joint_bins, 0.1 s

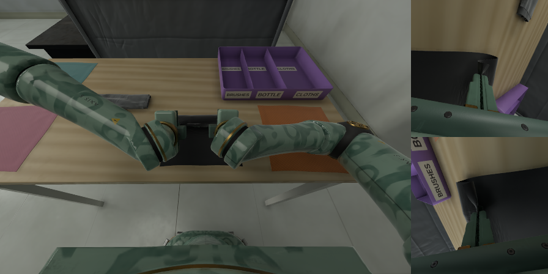R joints 78 22 -81 132 76 -143 56, 495 -53 40, 72 1 -70, -70 3 -72, 3. L joints 118 25 -119 138 71 -107 67, 494 95 38, 72 -1 -69, 69 0 72, 2. Torso joints 166. Base. Head 0 57. Camera 219 0 402, 54 0 -84, 0 -100 0

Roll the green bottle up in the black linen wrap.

127 128 127 128 127 129 128 20 127 128 127 128 127 127 129 39 128 128 128 128 128 128
